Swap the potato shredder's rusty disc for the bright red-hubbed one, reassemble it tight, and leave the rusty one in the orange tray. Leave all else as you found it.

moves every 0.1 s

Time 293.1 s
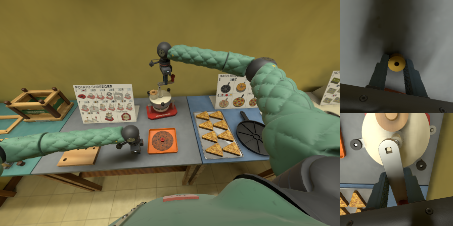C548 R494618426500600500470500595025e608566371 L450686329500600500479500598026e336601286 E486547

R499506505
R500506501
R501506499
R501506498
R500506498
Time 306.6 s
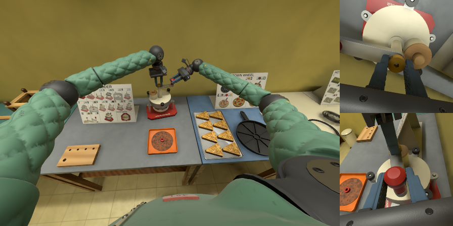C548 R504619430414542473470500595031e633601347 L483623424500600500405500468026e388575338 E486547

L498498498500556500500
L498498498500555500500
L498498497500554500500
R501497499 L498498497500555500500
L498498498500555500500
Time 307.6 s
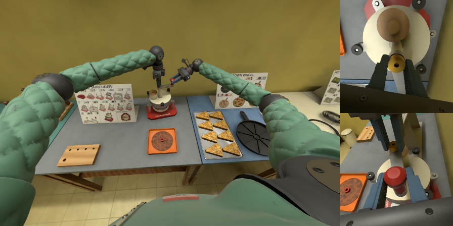C548 R504619430414542473470500595031e633601347 L483623424500600500524500597026e387567339 E486547

L498498498500555500500
L498498498500555500500
L498498498500555501500
L498498498500556501500
L498498498499555501500
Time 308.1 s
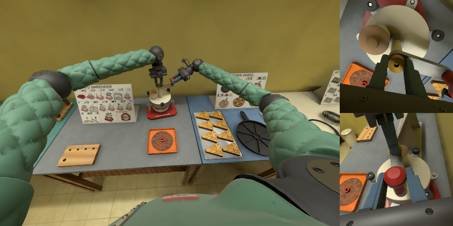C548 R504618430414543473470500595031e633601347 L483623424500600501592500540026e387565339 E486547

L498498498499554500500
L498498498500555500515
L498498498500542500508
L499498498500519501500
hold
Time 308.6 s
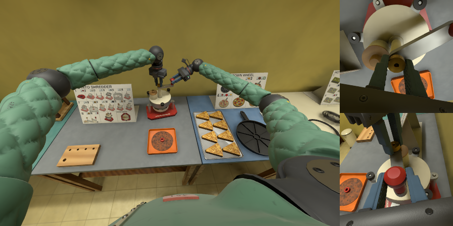C548 R504618430414543473470500595031e633601347 L483623424500600500589500455026e387563339 E486547

hold
hold
hold
L499498499500486500500
L499498499500464500500
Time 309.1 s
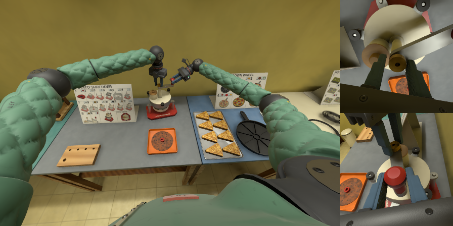C548 R504618431414543473470500595031e633601347 L482623424500600500595500469034e387563339 E486547

L499498498500450499500e508511503
L499498498500446499500
L499499498500445500500
L500499498500445500500
L500499498500446500500
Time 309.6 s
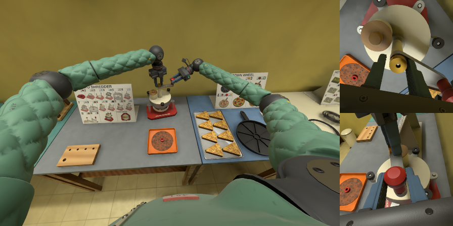C548 R504618431414543473470500595031e633601347 L482623424500600500583500556034e387566339 E486547

L499498499500446500500
L499498499500446500500
L499498499501445500500
L499498498501445500500
L499498498500445500500
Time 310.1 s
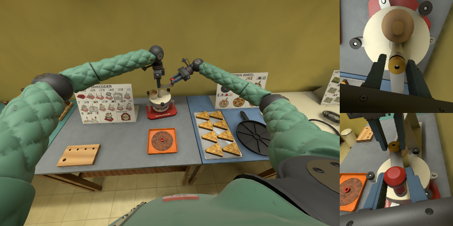C548 R504618431414543473470500595031e633601347 L482622424500600500486500599034e387568339 E486547

L500498498500446500500
L500498499500446500500e511514503
L499499499500445500500
L499499498500446500500
L499498498500446500500
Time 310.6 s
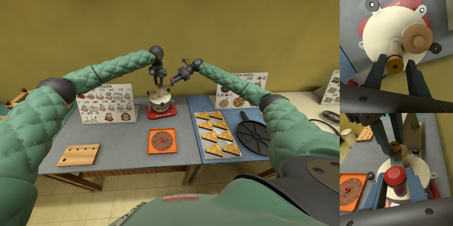C548 R504618431414543473470500595031e633601347 L482622424500600500409500540034e388572338 E486547

L500499498500446500500
L500498499501445500500
L499498499501446500500
L499498498500446500500
L499498498500446500500
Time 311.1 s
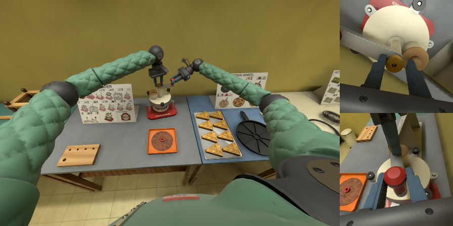C548 R504618431414543473470500595031e633601347 L482622424500600500418500443034e388576338 E486547

L500498499500446500500
L500499498500445500500
L500498498500445500500
L499498499500446500500
L499499499500452500466
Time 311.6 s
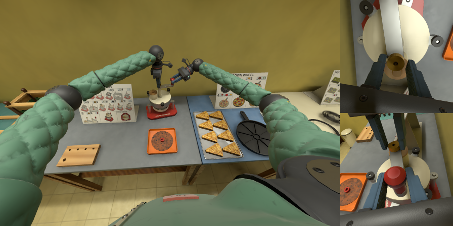C548 R504618431414543473470500595031e633601347 L482622424500600500495500400034e390581338 E486547

L500499498500472500500
hold
hold
hold
hold
L500498498500523500500
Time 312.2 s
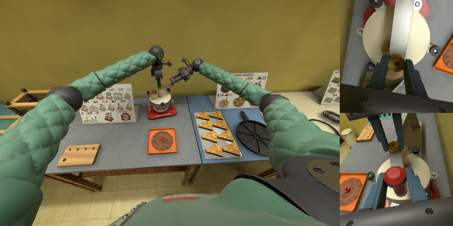C548 R504618431414543473470500595031e633601347 L482622424500600500519500402026e390582337 E486547

L500498498500545500500
L500498498500553500500
L500498498500555500500
L500498497500555500500
L499498497499555500500
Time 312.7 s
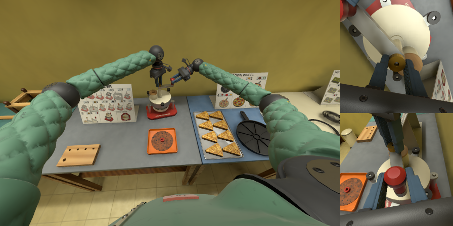C548 R504618430414542473470500595031e633601347 L482622424500600501433500425026e389577338 E486547

L499498497499556500500
L499499497499555500500
L499499497500555500500
L499499497499555500500
L498499498499555500500
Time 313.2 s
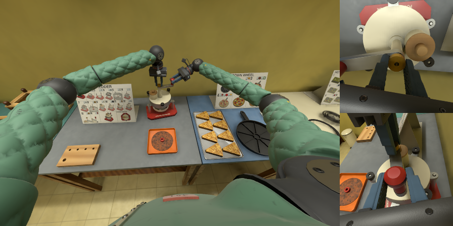C548 R504618430414542473470500595031e633601347 L483622424500600501400500508026e388572338 E486547

L498499498499556500500
L497499497499556500500
L497498497500556500500
L497498497500555500500
L497498498499556500500
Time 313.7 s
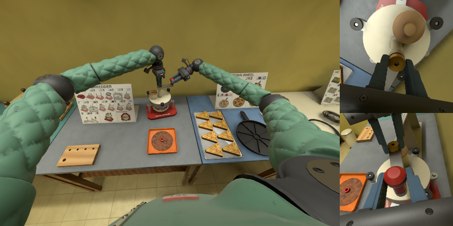C548 R504618430414542473470500595031e633601347 L483623424500600501464499593026e387569338 E486547

L497498498499555500500
L497498498499556500500
L497498498500556501500
L497498498500555501500
L498498499500555500500
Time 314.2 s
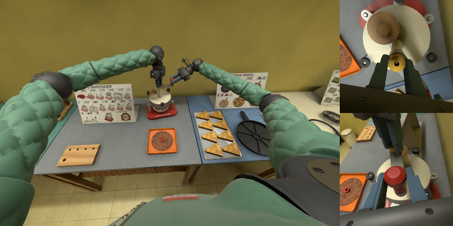C548 R504618430414543473470500595031e633601347 L483623424500600500561500579026e387566339 E486547

L498498499500555500500
L498498499500555500500
L498498499500555500500
L498498499500554500500
L499498499500554500515
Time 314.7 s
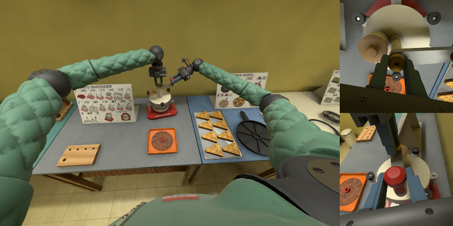C548 R504618431414543473470500595031e633601347 L482623424500600500600500490026e387564339 E486547

L499498499501541500508
L499498498501519500500
hold
hold
L500498499500485500500
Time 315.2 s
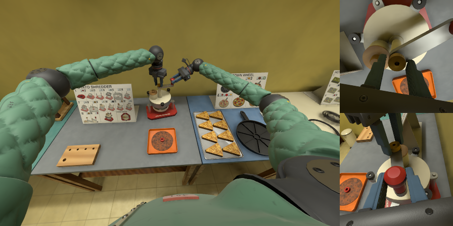C548 R504618431414543473470500595031e633601347 L482623424500600500589500454034e387563339 E486547

L500498499500463500500
L500499498500450500500
L499499498500446500500
L499499498500445500500
L499498499500447500500
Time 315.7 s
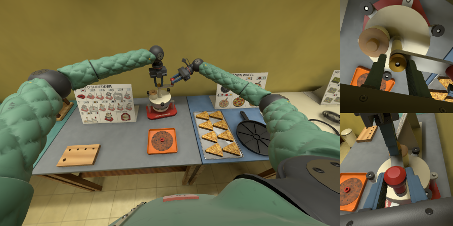C548 R504618431414543473470500595031e633601347 L482623424500600500593500538034e387564339 E486547

L499498498500446500500e508512502
L499499498500445500500
L499499499500446500500
L500498499500445500500
L500498498501445500500
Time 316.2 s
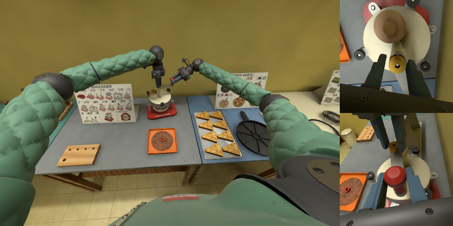C548 R504618431414543473470500595031e633601347 L482623424500600500527501596034e388568339 E486547

L499498498501445500500
L499498499500446500500
L499499499500446500500
L500499498500445500500
L499498498501446500500
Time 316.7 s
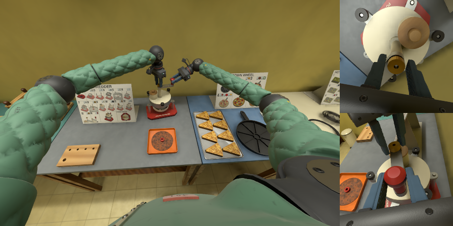C548 R504618431414543473470500595031e633601347 L482623424500600500432500573034e388571339 E486547

L499498499501445500500
L499498499500445500500
L500499498500445500500
L500499498500447500500
L499498498500446500500
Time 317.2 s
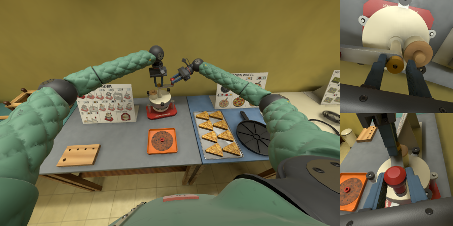C548 R504618431414543473470500595031e633601347 L482623424500600500402500481034e388574338 E486547

L499498499500445500500
L499498499501445500500e511515502
L500499498501446500500
L500499498500445500500
L499498499500445500500
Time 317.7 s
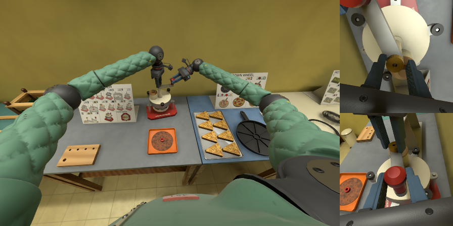C548 R504618431414543473470500595031e633601347 L482623424500600500475500403034e389580338 E486547

L499499498500452500466
L500499498500473500500
hold
hold
hold
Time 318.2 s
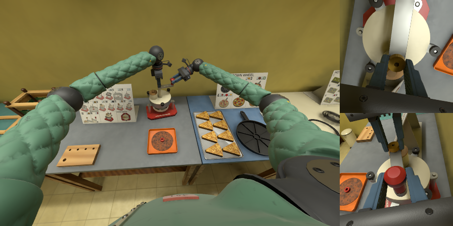C548 R504618431414543473470500595031e633601347 L482623424500600500520500402026e390582337 E486547

hold
L500498498500523500500
L500498498500545500500
L500498498500554500500
L500498498500555500500
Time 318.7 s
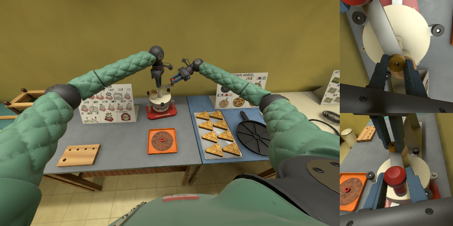C548 R504618431414542473470500595031e633601347 L482623424499600500468500405026e389579338 E486547

L500498498500556500500
L500498498500556499500
L500498497499555500500
L499498497499556500500
L499498497499556500500
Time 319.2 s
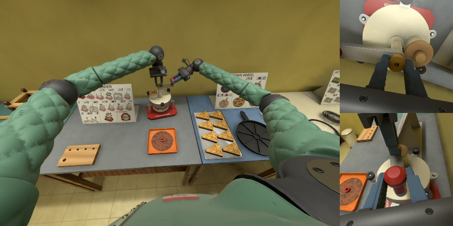C548 R504618430414542473470500595031e633601347 L483623424500600500401500488026e388574338 E486547

L499498497500555500500
L499498497500555500500
L498498497499554500500
L498498498499556500500
L498498498499556500500
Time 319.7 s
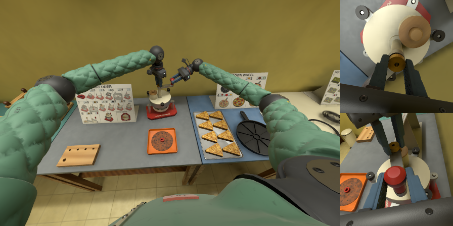C548 R504618430414542473470500595031e633601347 L483623424500600500438500578026e388570339 E486547

L498498497500555500500
L498498498500555500500
L497497498499556500500
L498497498499555500500
L499498498500556500500
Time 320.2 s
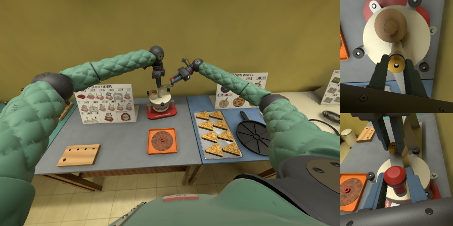C548 R504618431414542473470500595031e633601347 L483623424500600500533500594026e388567339 E486547

L499497498500556500500
L499497498500556500500
L499498498500557500500
L499498498500556500500
L498498498500556500500
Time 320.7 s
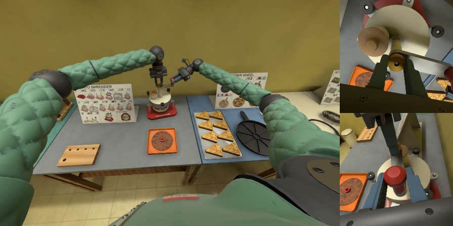C548 R504618431414542473470500595031e633601347 L483623424500600500595500531027e387565339 E486547

L498498498500556500500
L499498499500555500500
L499498499500542500500
L500498499500520500500
L500498499500507500500
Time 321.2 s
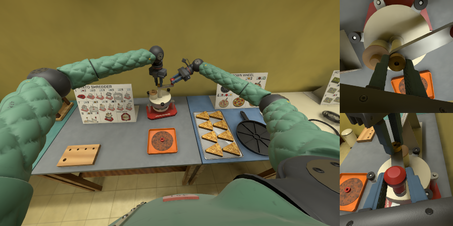C548 R504618431414542473470500595031e633601347 L482623424500600500590500457026e387563339 E486547

hold
R499498500500500500524 L500498498500501500514
hold
hold
hold
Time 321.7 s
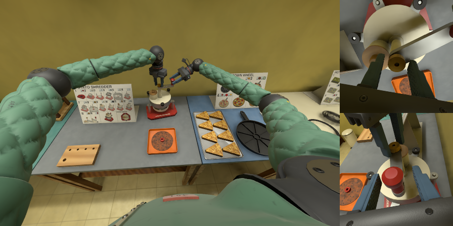C548 R504618431414542472470500595055e632601347 L483623424500600500590500455040e387563339 E486547

hold
R505495500 L498491498
R514491502 L498481498500500500530
R521487505e502493502 L492475495500495500500
R525484506500500500515 L484475490500488500500
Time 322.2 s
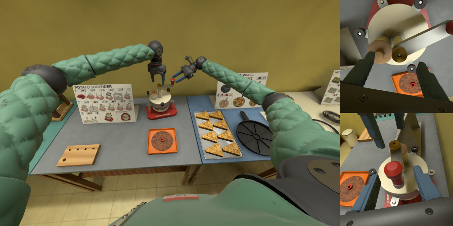C548 R510615432414542473470500595055e635598346 L481616423499600500591500458070e386560339 E486547

R525480507 L472476484500480499500
R525475507 L462475479500473499500
R528470508 L455474477500469500500
R531466509 L455475476500468500500
R529467508 L457476476500468500500
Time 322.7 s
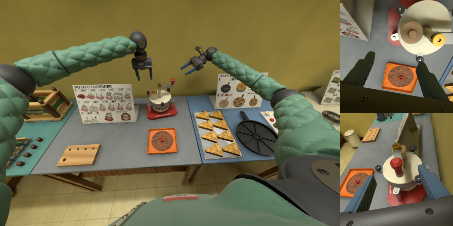C548 R527600438414542473470500595070e641591345 L460603412500600501599500511070e367554328 E486547

R525472507 L457475476499468500500
R516482504 L461477479499471500500
L469482483499477500500
L480489489499486500500
R499499499 L490494495500494500500
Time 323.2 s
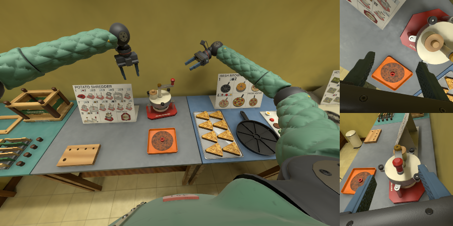C548 R533594440414542472470500595070e643588345 L444594404500600500587500550070e352550318 E486547

hold
hold
hold
hold
R498497497
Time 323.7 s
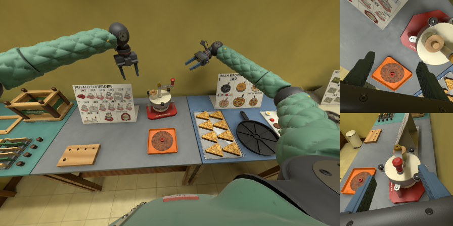C548 R533594440414542472470500595070e643588345 L444594404500600500586500550070e352550317 E486547

R498497497 L499499498
R498497498
hold
hold
hold
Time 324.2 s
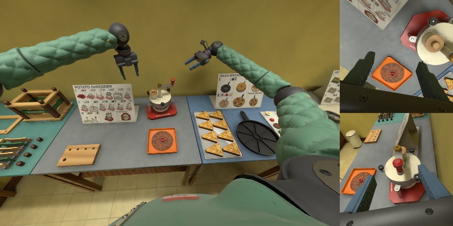C548 R532594440414542472470500595070e643588345 L444594404500600500586500550070e352550317 E486547

hold
hold
hold
hold
hold
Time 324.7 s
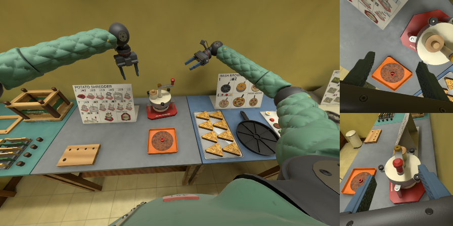C548 R532594440414542472470500595070e643588345 L444594404500600500586500550070e352550317 E486547

done
